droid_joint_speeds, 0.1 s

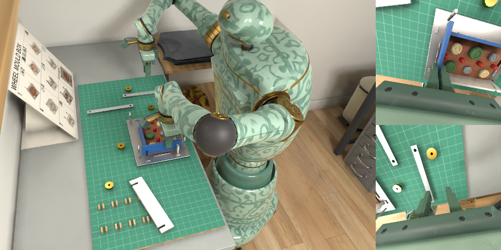R joints 142 70 -121 133 133 -102 92, 396 -294 94, 0 0 -100, -2 -100 0, 34. L joints 132 27 -115 125 128 -80 112, 405 89 70, 0 0 -100, 0 -100 0, 5. Torso joints 202. Base. Camera 598 775 867, -25 -67 -70, -95 29 6

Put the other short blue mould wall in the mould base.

[0.00, 0.00, 0.00, 0.00, 0.00, 0.00, 0.00, 0.69, -0.06, 0.01, -0.04, 0.04, -0.16, 0.07, 0.05, 1.00, 0.000, 0.000, 0.000, 0.00]
